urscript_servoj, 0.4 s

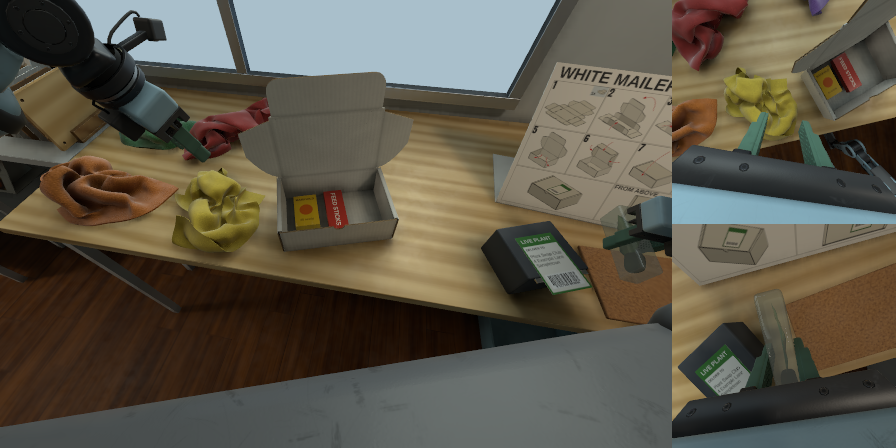R joints 95 106 -78 123 79 -67 46, 357 -541 889, 24 -11 -97, -43 -90 0, 28. L joints 120 42 -79 98 87 -83 13, 577 177 1006, 26 -21 -94, -68 -73 -3, 44. Torso joints 391. Base. Camera 192 -10 1284, 58 -8 -81, -14 -99 0
servoj([1.6593, 1.8463, -1.3564, 2.1405, 1.3762, -1.1761, 0.8106]) # right
rq_move(191) # right
servoj([2.0986, 0.7362, -1.3822, 1.7133, 1.5254, -1.4550, 0.2226]) # left
rq_move(153) # left
set_torso([0.391])
set_base([0.000, 0.000, 0.0000])

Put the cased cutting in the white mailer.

servoj([1.6522, 1.5716, -1.2362, 2.2024, 1.3101, -1.3547, 0.9722]) # right
rq_move(199) # right
set_base([0.000, 0.000, -0.0003])
